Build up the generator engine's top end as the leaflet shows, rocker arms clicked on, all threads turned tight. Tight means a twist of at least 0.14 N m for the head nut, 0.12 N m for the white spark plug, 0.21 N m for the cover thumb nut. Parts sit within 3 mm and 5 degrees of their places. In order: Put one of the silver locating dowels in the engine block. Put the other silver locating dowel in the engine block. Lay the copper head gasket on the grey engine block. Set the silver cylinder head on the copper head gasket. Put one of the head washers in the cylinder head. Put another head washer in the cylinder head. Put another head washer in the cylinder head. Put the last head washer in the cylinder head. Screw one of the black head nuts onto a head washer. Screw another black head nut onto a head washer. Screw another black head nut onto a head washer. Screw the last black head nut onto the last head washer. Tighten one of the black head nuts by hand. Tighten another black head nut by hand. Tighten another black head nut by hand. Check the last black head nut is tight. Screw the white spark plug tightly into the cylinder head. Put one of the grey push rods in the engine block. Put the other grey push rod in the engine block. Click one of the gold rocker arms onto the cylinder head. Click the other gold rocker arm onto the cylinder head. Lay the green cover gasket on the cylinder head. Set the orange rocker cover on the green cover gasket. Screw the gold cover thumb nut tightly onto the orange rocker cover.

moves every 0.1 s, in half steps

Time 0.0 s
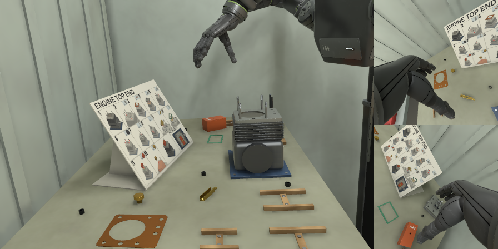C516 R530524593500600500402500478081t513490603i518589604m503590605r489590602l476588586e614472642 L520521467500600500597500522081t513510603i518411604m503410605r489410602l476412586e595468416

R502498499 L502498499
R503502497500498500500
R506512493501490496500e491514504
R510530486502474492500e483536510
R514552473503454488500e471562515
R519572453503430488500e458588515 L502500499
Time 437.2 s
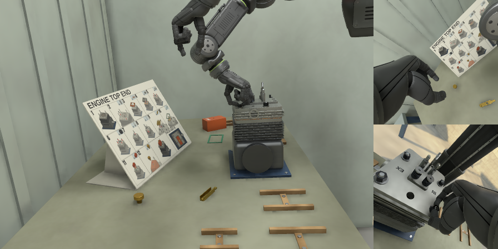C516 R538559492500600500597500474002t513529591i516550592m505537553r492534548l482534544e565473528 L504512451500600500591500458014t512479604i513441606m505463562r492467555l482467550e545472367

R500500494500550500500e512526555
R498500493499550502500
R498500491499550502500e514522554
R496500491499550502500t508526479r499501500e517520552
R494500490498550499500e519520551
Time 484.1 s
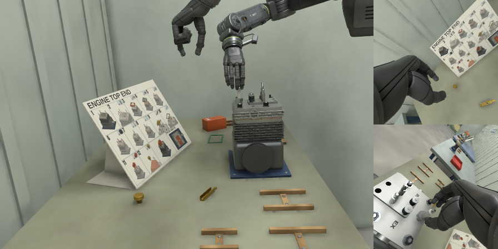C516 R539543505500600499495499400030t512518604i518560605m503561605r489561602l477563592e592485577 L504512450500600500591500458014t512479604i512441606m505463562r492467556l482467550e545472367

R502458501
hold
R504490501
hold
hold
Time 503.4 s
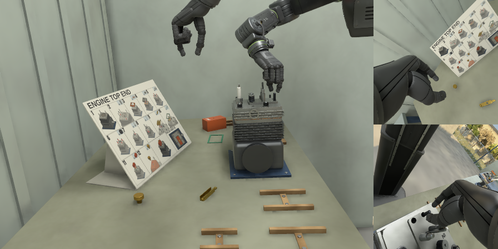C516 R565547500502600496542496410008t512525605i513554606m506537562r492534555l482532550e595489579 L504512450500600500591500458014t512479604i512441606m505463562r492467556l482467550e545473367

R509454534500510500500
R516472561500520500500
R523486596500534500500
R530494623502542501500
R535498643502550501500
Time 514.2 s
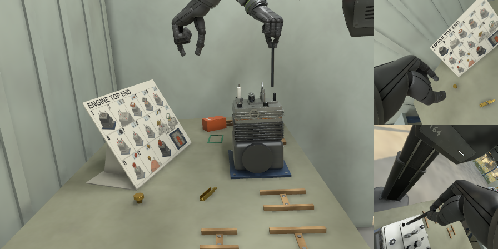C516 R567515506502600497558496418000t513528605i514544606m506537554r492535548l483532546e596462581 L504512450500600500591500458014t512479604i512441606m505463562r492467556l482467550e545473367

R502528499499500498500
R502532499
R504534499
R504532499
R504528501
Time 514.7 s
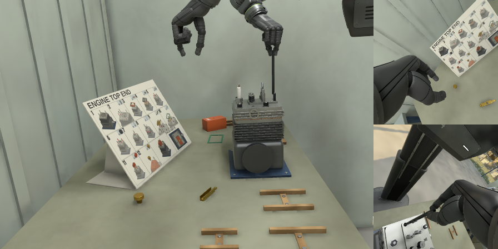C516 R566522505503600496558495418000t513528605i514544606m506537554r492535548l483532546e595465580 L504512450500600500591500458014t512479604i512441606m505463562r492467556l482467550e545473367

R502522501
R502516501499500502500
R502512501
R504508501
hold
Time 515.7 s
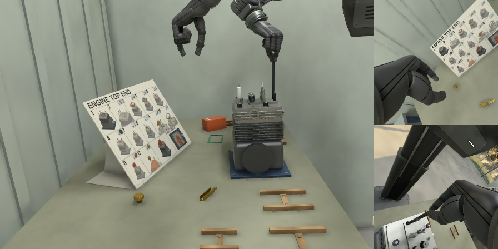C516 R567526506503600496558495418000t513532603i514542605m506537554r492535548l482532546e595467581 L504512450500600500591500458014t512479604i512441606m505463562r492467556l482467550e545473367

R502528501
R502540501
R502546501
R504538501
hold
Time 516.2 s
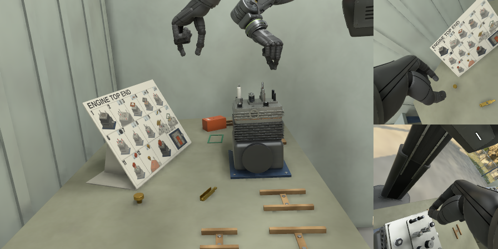C516 R566532505503600496558495418000t514534603i514542605m506537554r492535548l482532546e594471580 L504512450500600500591500458014t512479604i512441606m505463562r492467556l482467550e545473367

hold
hold
hold
hold
Rt499496501i499506500m499500508r500499506l500501504
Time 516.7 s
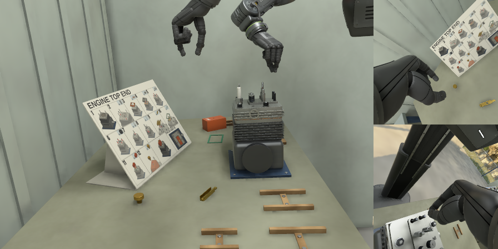C516 R567534506503600496558495418000t514533603i514542605m506537554r492535548l482532546e594472580 L504512450500600500591500458014t512479604i512441606m505463562r492467556l482467550e545473367

Rt499492501i498512500
Rm500500506
Rm500500502
Rr500500502
hold
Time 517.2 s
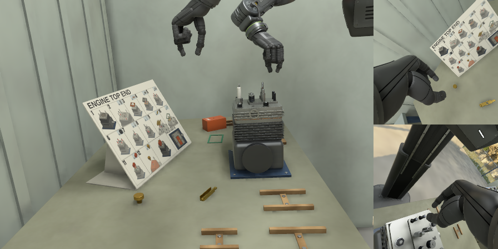C516 R567534506503600496558495418007t513526604i513553605m505537562r492534555l482533550e594472580 L504512450500600500591500458014t512479604i512441606m505463562r492467556l482467550e545473367

hold
hold
R502484501
R502472501
R498468501500506500500
R491474502500514500500
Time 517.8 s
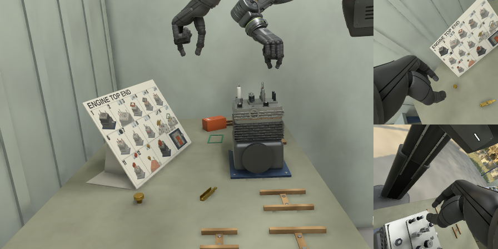C516 R566530506503600496556495418007t513525604i513553605m505537562r492534555l482533550e595470580 L504512450500600500591500458014t512479604i512441606m505463562r492467556l482467550e545473367

R478484504500528500500
R467492505500542500500
R454496508502556501500
R445498510502566501500
R441498511501572502500
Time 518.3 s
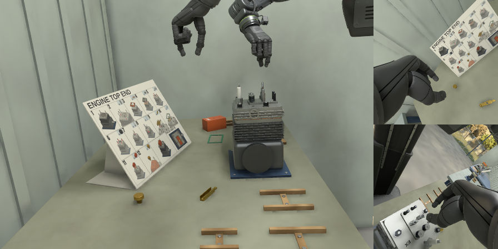C516 R558529507501600496526496404007t513525604i513553605m505537562r492534555l482533550e597468582 L504512450500600500591500458014t512479604i512441606m505463562r492467556l482467550e545473367

R439498510501574502500
R439498510501574502500
R439498510502574501500
R437500510502576501500
R437500510502576501500
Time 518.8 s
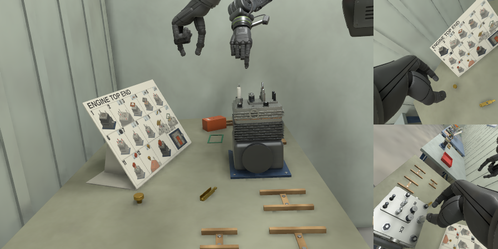C516 R545529509500600497475497403007t513525604i513553605m505537562r492534555l482533550e599464583 L504512450500600500591500458014t512479604i512441606m505463562r492467556l482467550e545473367

R438498508501576502500e482434474
R441498502500572500500e466402449
R446500501500570500500e447342392
R446498508500568500500e439324348
R450496517504558501500
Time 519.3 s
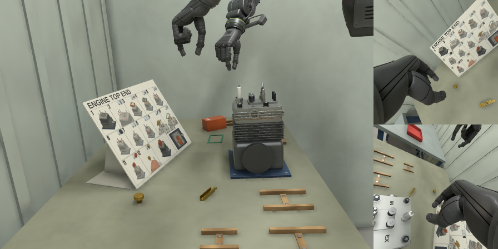C516 R533530508501600497433498425007t513525604i513553605m505537562r492534555l482533550e591442569 L504512450500600500591500458014t512479604i512441606m505463562r492467556l482467550e545473367

R461492520505540504500
hold
hold
hold
hold
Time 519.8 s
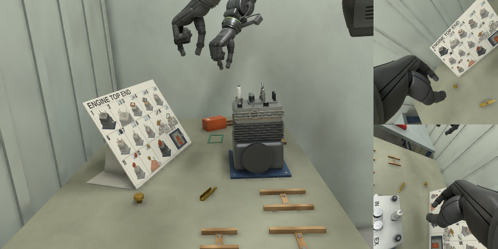C516 R529529511499600499424498435007t513525604i513553605m505537562r492534555l482533550e588431556 L504512451500600500591500458014t512479604i512441606m505463562r492467556l482467550e545473367

hold
hold
hold
hold
R501498496496502501500
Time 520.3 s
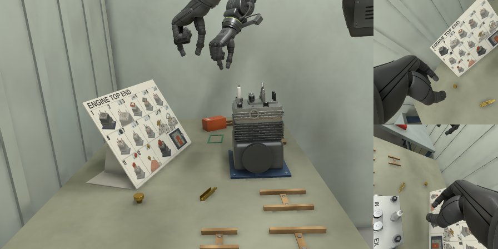C516 R529529510499600499424498435007t513525604i513553605m505537562r492534555l482533550e588430556 L504512450500600500591500458014t512479604i512441606m505463562r492467556l482467550e545473367

R492492483490504506500
R478484467481508509500
R462474450471516515500e485520500
R444466439463524521500e482526499
R428458438460534526500e476530495
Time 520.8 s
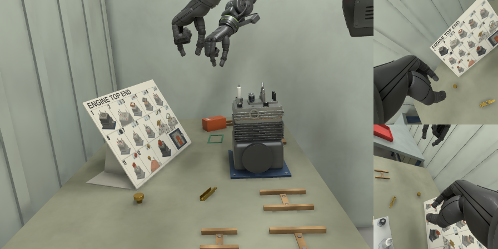C516 R522525501490598483419482444007t513525604i513553605m505537562r492534555l482533550e586433556 L504512450500600500591500458014t512479604i512441606m505463562r492467556l482467550e545473367

R416452445459546528500e472534494
R407452462461558529500e471538492
R407460484466572524500e469542491
R414476509475582516500e468544487
R433498531487588503500e468546487
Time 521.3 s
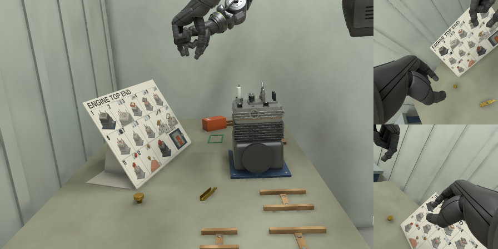C516 R503516495464589471409460489007t513525604i513553605m505537562r492534555l482533550e581439553 L504512450500600500591500458014t512479604i512441606m505463562r492467556l482467550e545473367

R460520547497588489500e470546488
R491542554506584472500e473544486
R521556550509576459500e475540485
R546564542512566449500e477540485
R562562530513554446500e479538486
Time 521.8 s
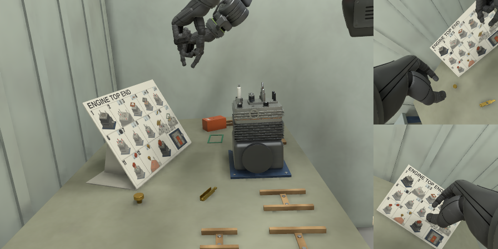C516 R503526505474596492410479537007t513525604i513553605m505537562r492534555l482533550e576447551 L504512450500600500591500458014t512479604i512441606m505463562r492467556l482467550e545473367

R570552517511540447500e483530487
R564540508509528453500e487522488
R551528504506518464500e490518491
R532514503504510478500
R518506501
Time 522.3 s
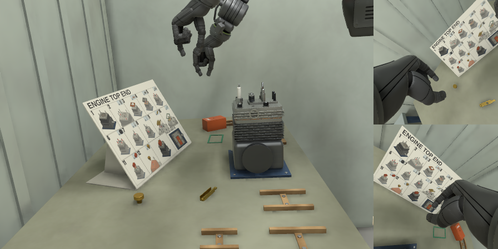C516 R513533507499600500414500551007t513525604i513553605m505537562r492534555l482533550e573452549 L504512450500600500591500458014t512479604i512441606m505463562r492467556l482467550e545473367

hold
hold
hold
R502502501t500498500i500501500
R502516501t500496500i500504500
R502536501
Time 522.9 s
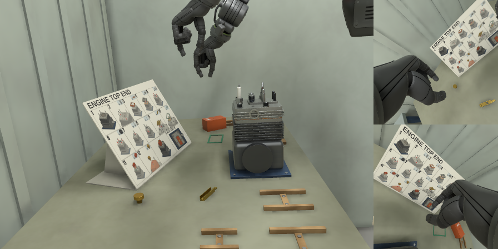C516 R514534507500600500414500552010t513523604i513555605m505537562r492534555l482533550e573452549 L504512450500600500591500458014t512479604i512441606m505463562r492467556l482467550e545473367

R504570501e487564503
R504600501e484586500
R503622503e485614502
R502626501e490616497
R504606501e497600497
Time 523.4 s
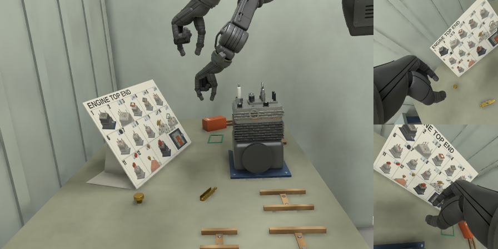C516 R514555507501600500414501552013t512522604i513557605m505537562r492534555l482533550e570469549 L504512450500600500591500458014t512479604i512441606m505463562r492467556l482467550e545472367

R504580501e501582498
R504546501499502502500
hold
hold
R504502501500500500500
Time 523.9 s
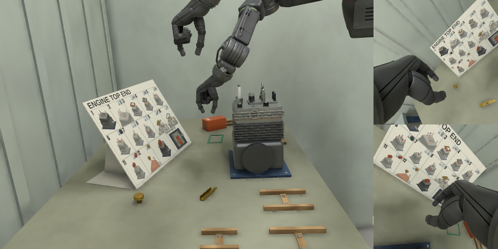C516 R514563507500600500415500552013t512522604i513557605m505537562r492534555l482533550e570479549 L504512450500600500591500458014t512479604i512441606m505463562r492467556l482467550e545473367

hold
hold
B500501500
R502498501 B498507500
B493517500
B488529499
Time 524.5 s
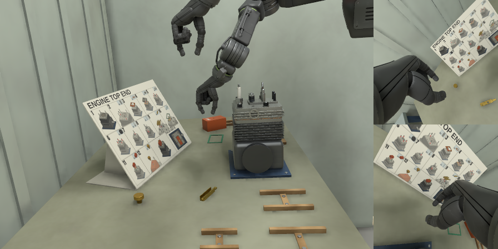C516 R514563505501600499415501552013t512522604i513557605m505537562r492534555l482533550e570479545 L503512448500600499591500458014t512479604i512441606m505463562r492467556l482467550e545473363

B485540499
B482548500
B481553500
B480553499
B481551499
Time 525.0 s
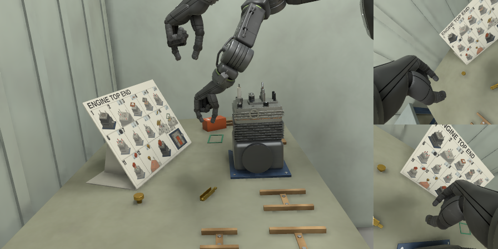C516 R511563477501600500415500552013t512522604i513557605m505537562r492534555l482533550e568479518 L501512419500600500591500458014t512479604i512441606m505463562r492467556l482467550e542473337

B483545499
B487536500
B491525500
B495513500
hold
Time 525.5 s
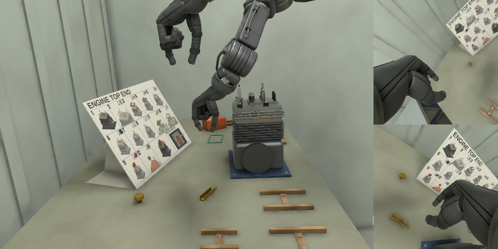C516 R510563458501600500415500553013t512522604i513557605m505537562r492534555l482533550e567479501 L500512401500600500591500458014t512479604i512441606m505463562r492467556l482467550e540473319

hold
hold
hold
hold
hold
